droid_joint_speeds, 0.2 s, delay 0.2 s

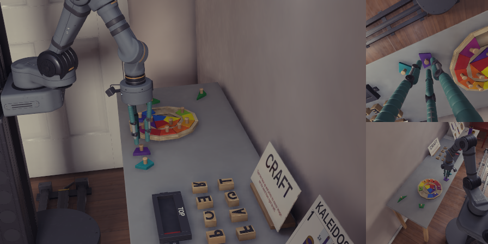R joints 47 -15 23 127 -9 35 -61, 411 -270 57, 0 0 -100, -34 94 0, 30. Torso joints 668. Base. Camera 357 -1818 872, 11 89 -44, 99 -15 -4

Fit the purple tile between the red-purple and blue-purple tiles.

[-0.01, 0.01, 0.21, 0.06, 0.08, -0.31, 0.08, 0.82, 0.000, 0.000, 0.000, 0.00]
